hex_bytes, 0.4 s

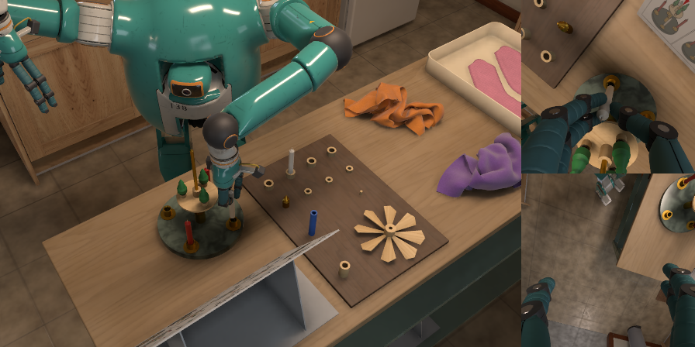R -492 745 901, 0 100 0, 84 0 -55, 126, tips 0 -75 146, 12 74 147, -12 74 147. L -68 980 811, 3 99 12, -26 13 -96, 1, tips 0 9 145, 12 -10 146, -12 -8 146. Base. Camera 1115, 0 74 67, 100 0 0

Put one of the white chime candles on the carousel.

8008008008008008000008008008008008008008008008008017F38317F5822804FFF800800800800800800800800800800800800
